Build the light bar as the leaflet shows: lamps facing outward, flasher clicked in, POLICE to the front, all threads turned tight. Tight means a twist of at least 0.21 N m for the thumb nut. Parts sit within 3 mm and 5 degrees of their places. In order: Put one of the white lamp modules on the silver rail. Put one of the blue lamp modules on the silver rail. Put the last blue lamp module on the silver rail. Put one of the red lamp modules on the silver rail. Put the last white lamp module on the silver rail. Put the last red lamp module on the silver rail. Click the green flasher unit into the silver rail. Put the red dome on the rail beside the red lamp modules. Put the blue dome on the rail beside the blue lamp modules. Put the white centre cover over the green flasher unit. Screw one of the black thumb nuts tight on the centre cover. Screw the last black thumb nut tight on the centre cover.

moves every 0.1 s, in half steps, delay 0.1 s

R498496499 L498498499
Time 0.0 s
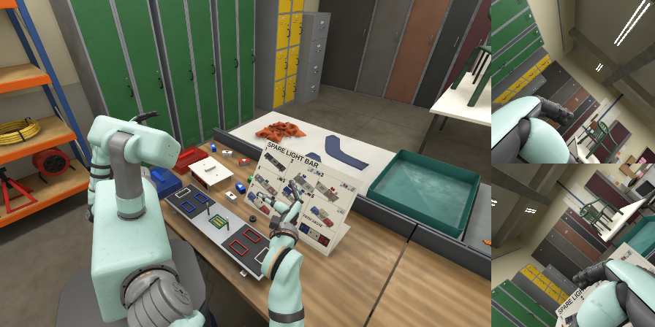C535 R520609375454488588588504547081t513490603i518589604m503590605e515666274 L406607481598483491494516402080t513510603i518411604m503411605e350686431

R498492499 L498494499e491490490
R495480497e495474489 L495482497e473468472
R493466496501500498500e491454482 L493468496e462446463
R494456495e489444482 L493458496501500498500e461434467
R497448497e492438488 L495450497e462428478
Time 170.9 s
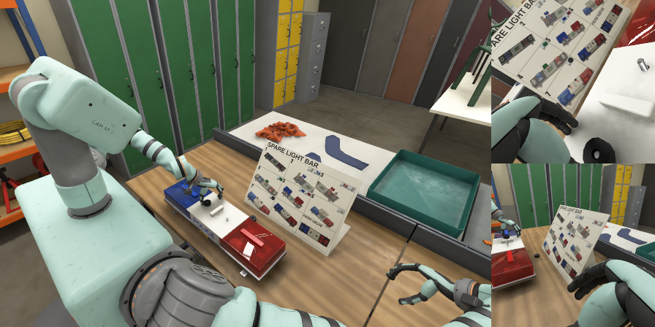C535 R590647330429571504506500600049t512508605i518570606m503570605e553614282 L466674438500600499409500458062t516503604i518428606m503428605e382597450

L533496491t496493500
L528496477t501492501
L514496465t507492501
L498498458t512493502
L481498460t517498502
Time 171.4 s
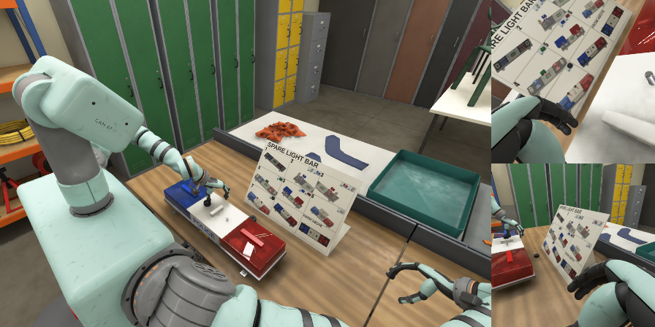C535 R591647331429571504506500600049t512508605i518570606m503570605e553615282 L472674435500600500409500459044t500484603i518428606m503428605e387599450

L467500468t518507502
L461502488t517517502
L460506507t510524501
L471504513t501523500
R493494507499500499500 Lt499516499
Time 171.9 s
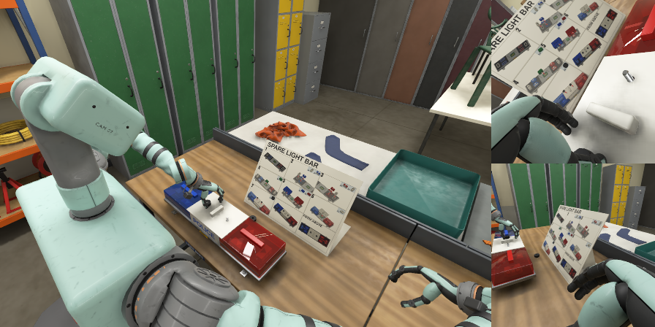C535 R590647329429571504506500600049t512508605i518570606m503570605e553615281 L465674433500600500409500458054t523494604i518428606m503428605e381598449

R498498504 Lt492505500
Lt491496501
Lt492493501
hold
L497496497t498496500
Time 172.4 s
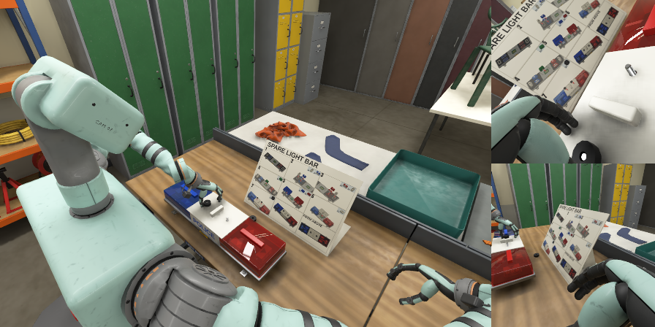C535 R591647330430571504506500600049t512508605i518570606m503570605e553615282 L465674433500600500409500458056t514497605i518428606m503428605e381598449

L497496497t498495500
L499498499
Lt499496500
Lt499496500
Lt499495500
L501496507
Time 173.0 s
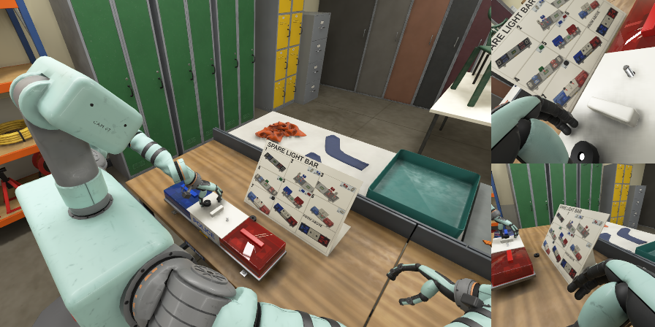C535 R591647330430571504506500600049t512508605i518570606m503570605e553614282 L465674433500600500409500458055t512495605i518428606m503428605e381599449

L504494524t500494500
L510494531e513488502
L522496526t499491500e521490505
L531496512501500499500t501489500
L534496492t504489500
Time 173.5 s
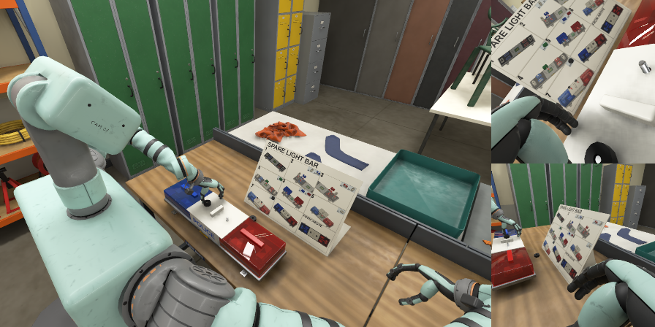C535 R590647330430571504506500600049t512508605i518570606m503570605e553614282 L468674438500600500409500458056t508497604i518428606m503428605e384597450

L526496475t506491500
L510496463t508496500
L490498463t508501501
L472498474t507505501
L463500491t504508501
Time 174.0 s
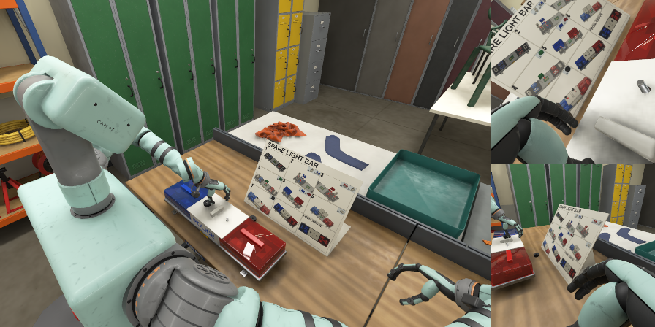C535 R591647330429571504506500600049t512508605i518570606m503570605e553615281 L471674432500600500409500458042t514482604i518428606m503428605e386599450

L466500508t500511501
L473500515t496512500
Lt493511500
Lt492508500
Lt490504500
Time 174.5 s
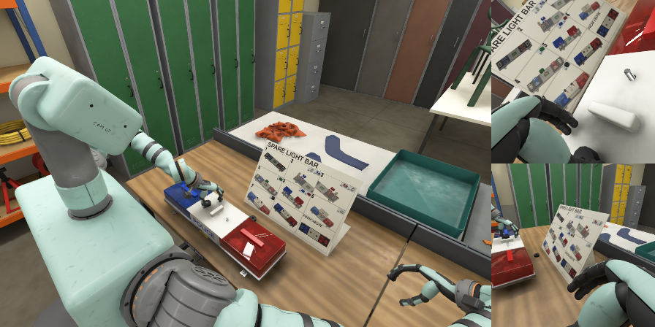C535 R591647330430571504506500600049t512508605i518570606m503570605e553614282 L466674433501600500410501457055t519496604i518428606m503428605e382598449

L497498503t491501500
Lt492498500
L497498506t496496500
L498498518t498496500
L503498527t499495500
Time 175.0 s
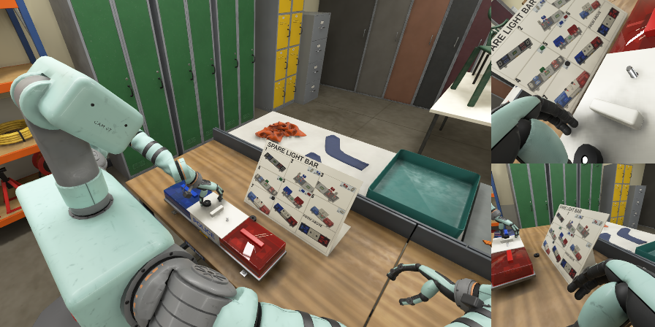C535 R591647330430571504506500600049t512508605i518570606m503570605e553615282 L466674434500600500409500458058t510499604i518428606m503428605e381598449

L515498524t500493500
L522498512t501492500
L527498497t503492500
L525498482501498501500t505493500
L512498469t507494500
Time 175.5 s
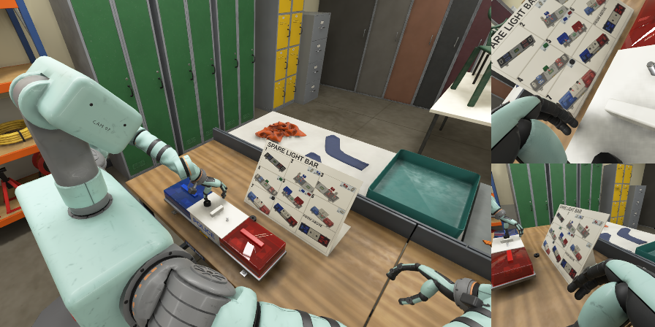C535 R590647330430571504506500600049t512508605i518570606m503570605e553614282 L470674438500600500409500458053t505494603i518428606m503428605e386598450

L497498465t510498501
L480498467t511504501e496504498
L469500479t511510502e483496500
L465502495t508517502
L462502500499500499500t502520502
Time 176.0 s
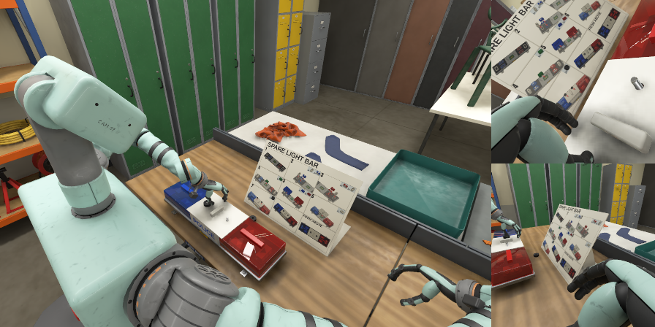C535 R591647329429571504506500600049t512508605i518570606m503570605e553615281 L469673432500600501410500457038t520478603i518428606m503428605e385598450

L463502496t496520501
L469500493t495516499
L475498496t493504500
L483496500t494496500
L492496500t495493500
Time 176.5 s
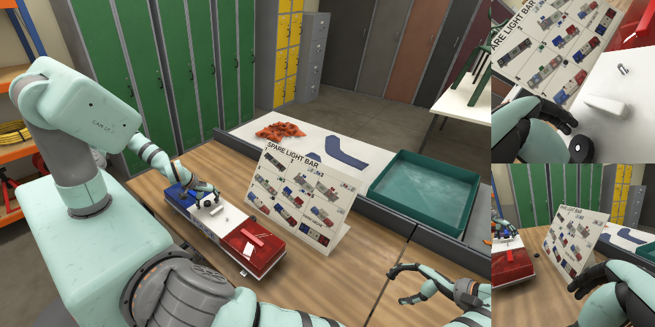C535 R590647330430571504506500600049t512508605i518570606m503570605e553614282 L461674432500600500410500457060t516500604i518428606m503428605e378597449

hold
Lt499497500
L497498500
hold
hold
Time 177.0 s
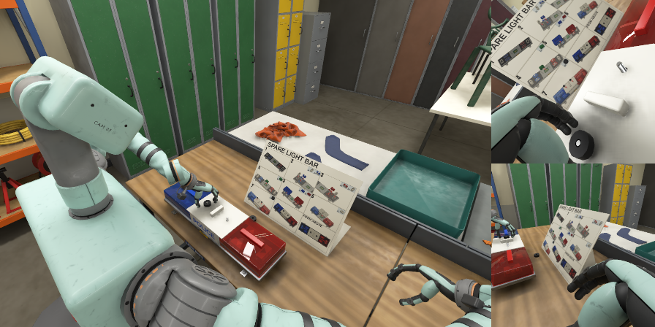C535 R591647330430571504506500600049t512508605i518570606m503570605e553615282 L461674431500600500410500457053t513494604i518428606m503428605e378597449

L497500503
hold
L497498503
hold
L497498500
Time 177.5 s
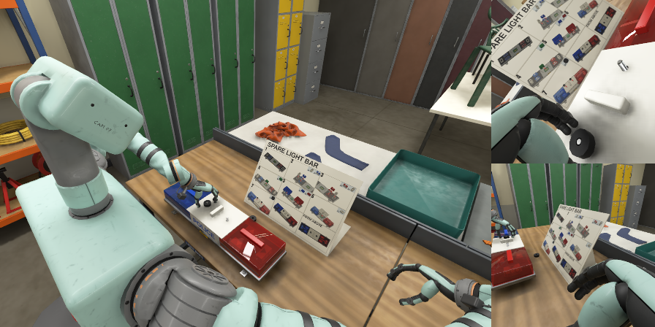C535 R591647330430571504506500600049t512508605i518570606m503570605e553615282 L461674432500600500410500457053t513493604i518428606m503428605e378597449

L497498500500498500500t500499500m500501500
L499498499500472500500t500495500i500504500m500505500
L499498499500436500500
L499498499500416500500t500495500i500504500m500505500e554544504
L499496499500412500500t500496500i500505500m500505500
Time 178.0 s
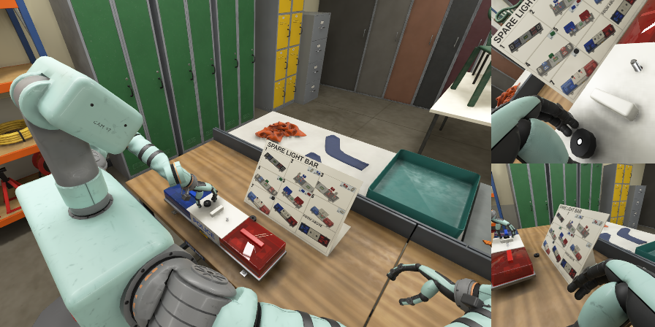C535 R590647330430571504506500600049t512508605i518570606m503570605e553615282 L461674432500600500428500431045t513489604i518431606m503432605e384603449

L499496499503438500500t500496500i500505500m500505500
L499498499503474500500t500496500i500505500m500505500
Lt500496500i500506500m500505500
Lt500496500i500506500m500505500
L494498500500500500500t500496500i500506500m500505500
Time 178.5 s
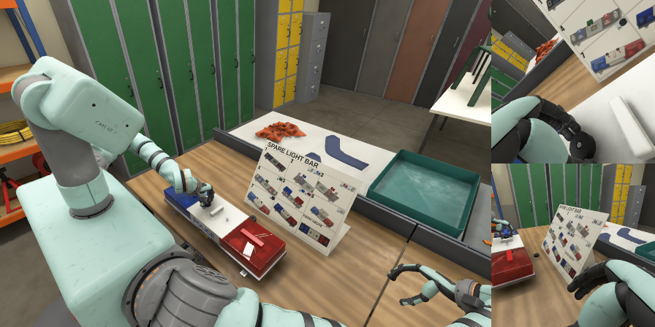C535 R591647330430571504506500600049t512508605i518570606m503570605e553615281 L461674432500600500457500410032t513484605i518439606m503440605e390608449

L497498500t500496500i500506500m500505500
Lt500496500i500506500m500505500
Lt499500500i500506500m500505500
Li500501500m500506500
Li500500499m500506500
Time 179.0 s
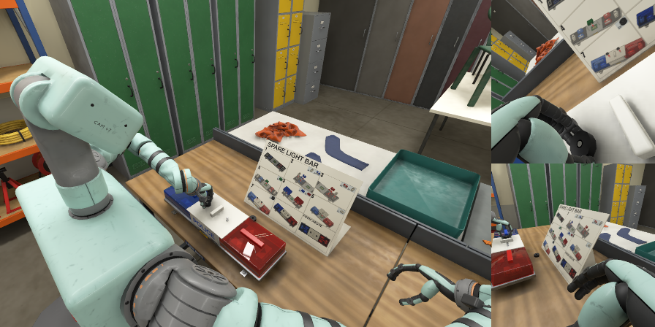C535 R591647330430571504506500600049t512508605i518570606m503570605e553614282 L461674432500600500457500410023t512482605i518445606m503448606e390608449

L496498498500502500500m500506500
L496498498500530500500t501490498i500509498m500502498
L497498497500570500500t502479494i499516495m501505496
L496498498500594500500t503469489i499522492m501509495e441446498
L496498498500600500500t502468487i499524490m501510495
